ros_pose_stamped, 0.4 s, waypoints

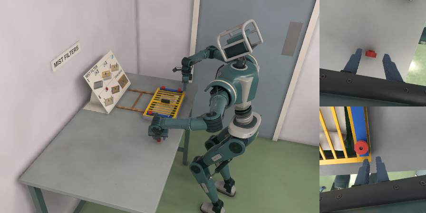R 398 -49 68, 1 0 -100, 41 -91 0, 16. L 290 483 36, 18 -43 -88, -91 -42 2, 48. Base. Camera -371 1617 1171, 41 -71 -57, -86 -52 2
right_pose: {position: {x: 0.3976, y: -0.0488, z: 0.0683}, orientation: {x: 0.978, y: 0.209, z: 0.003, w: 0.001}}
right_gripper: {position: 0.0159}
left_pose: {position: {x: 0.2904, y: 0.4832, z: 0.0355}, orientation: {x: 0.818, y: -0.521, z: 0.200, w: 0.137}}
left_gripper: {position: 0.0484}
base: {forward: 0.0000, left: 0.0000, turn_left: 0.000}

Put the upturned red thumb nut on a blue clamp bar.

right_pose: {position: {x: 0.3977, y: -0.0487, z: 0.0681}, orientation: {x: 0.978, y: 0.209, z: 0.003, w: 0.001}}
left_pose: {position: {x: 0.2871, y: 0.4943, z: 0.0313}, orientation: {x: 0.743, y: -0.475, z: 0.393, w: 0.262}}
